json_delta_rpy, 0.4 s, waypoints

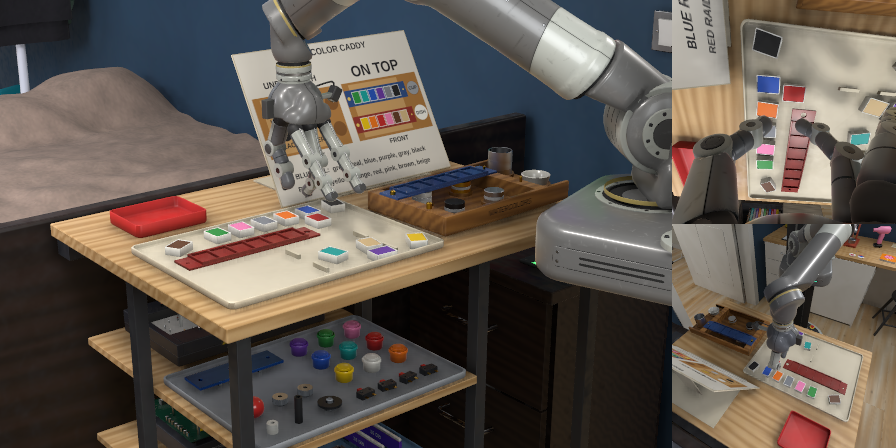R 675 -2 86, 0 -1 -100, -97 25 0, 31, tips 0 -28 176, 30 124 157, 0 26 178, -30 124 157. Camera -444 1458 639, 55 -77 -33, -82 -58 -1

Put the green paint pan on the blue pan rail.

{"arm": {"position": {"x": 58.4, "y": 109.8, "z": -14.0}, "rotation": {"roll": 0.5, "pitch": -0.2, "yaw": 0.5}, "thumb": {"thumb_x": 0.0, "thumb_y": 0.5, "thumb_z": -0.1}, "index": {"index_x": 0.0, "index_y": 0.0, "index_z": 0.1}, "middle": {"middle_x": 0.0, "middle_y": -0.4, "middle_z": -0.4}, "ring": {"ring_x": 0.0, "ring_y": 0.1, "ring_z": -0.1}}}
